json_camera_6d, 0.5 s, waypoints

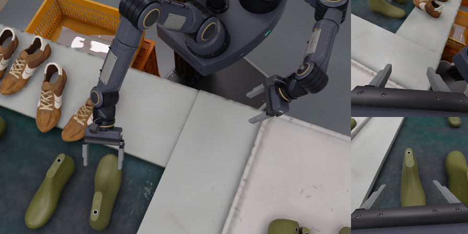R -233 149 1518, -7 96 28, -99 -9 9, 101. L 237 -30 1453, -62 35 71, -1 -90 43, 79. Camera 1534, -4 -43 -90
{"right": {"position": [-0.233, 0.149, 1.518], "rotation": [-0.115, 0.275, -0.955, -0.991, -0.095, 0.092], "gripper": 0.101}, "left": {"position": [0.237, -0.030, 1.453], "rotation": [-0.788, -0.258, -0.559, -0.012, -0.901, 0.434], "gripper": 0.079}}

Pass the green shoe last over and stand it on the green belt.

{"done": true}
